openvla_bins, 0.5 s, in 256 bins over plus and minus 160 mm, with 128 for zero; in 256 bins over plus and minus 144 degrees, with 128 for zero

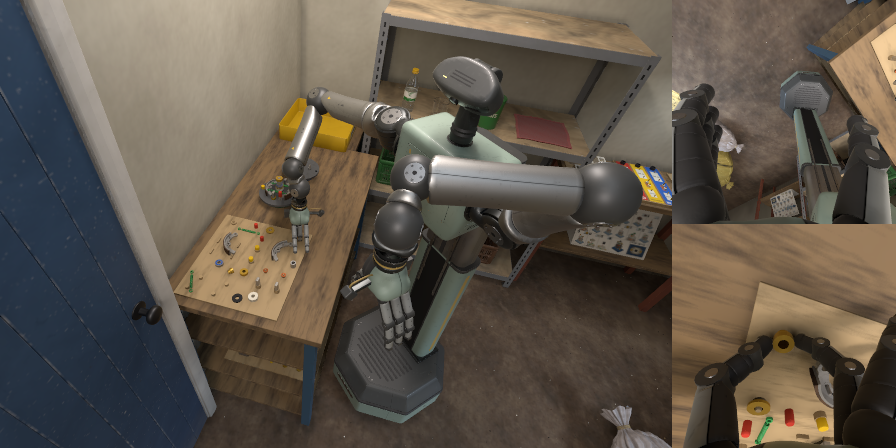R -149 44 1522, -7 75 66, 16 66 -73, 20, tips 0 -20 145, 23 99 132, 0 17 147, -23 99 132. L 80 168 752, -8 71 70, -51 -63 59, 126, tips 0 76 145, 23 -74 147, 0 -74 147, -23 -74 147. Base. Camera 1135, 8 -71 -70

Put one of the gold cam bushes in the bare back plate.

128 128 128 128 128 128 4 128 131 125 128 122 133 128 116 123 128 122 133 128 128 128 128 128 128 255 128 128 128 128 128 128 128 128 128 128 128 128 128 128 128
